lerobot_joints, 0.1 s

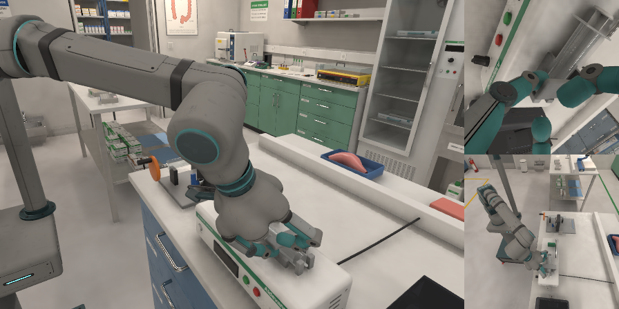R joints -46 31 9 61 21 61 -52, 525 551 1037, 0 46 -89, 0 89 46, 19, tips 0 0 179, 25 14 132, -25 14 132. Camera 816 261 1400, -75 51 -41, 56 83 2
{"j1.pos": -45.5, "j2.pos": 30.6, "j3.pos": 9.2, "j4.pos": 61.1, "j5.pos": 21.3, "j6.pos": 60.6, "j7.pos": -51.8, "grip.pos": 10, "thumb_x.pos": 0.0, "thumb_y.pos": -0.1, "thumb_z.pos": 179.0, "index_x.pos": 24.6, "index_y.pos": 13.9, "index_z.pos": 132.3, "middle_x.pos": -25.1, "middle_y.pos": 14.3, "middle_z.pos": 132.0}

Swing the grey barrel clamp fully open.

{"j1.pos": -45.8, "j2.pos": 31.4, "j3.pos": 8.2, "j4.pos": 59.2, "j5.pos": 21.9, "j6.pos": 62.0, "j7.pos": -51.0, "grip.pos": 10, "thumb_x.pos": 0.0, "thumb_y.pos": 0.4, "thumb_z.pos": 178.7, "index_x.pos": 24.8, "index_y.pos": 14.0, "index_z.pos": 132.2, "middle_x.pos": -24.5, "middle_y.pos": 14.7, "middle_z.pos": 132.2}
